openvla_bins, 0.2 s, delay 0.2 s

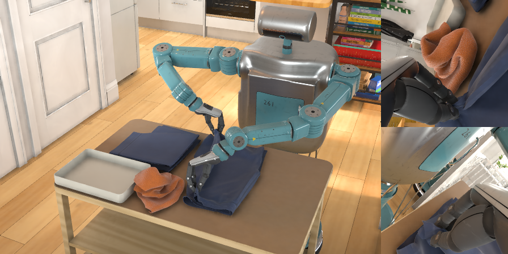R 109 17 2029, 19 88 43, 96 -9 -26, 0, tips 14 37 126, 22 52 126, 3 51 127. L 18 208 1690, -18 98 7, 98 19 -7, 0, tips 15 -37 126, 23 -51 126, 5 -50 127. Base. Camera 1829, 0 -88 -47

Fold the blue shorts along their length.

128 128 128 128 128 128 0 128 128 128 128 128 128 128 128 128 128 128 128 128 128 128 0 128 128 128 128 128 128 128 128 128 128 128 128
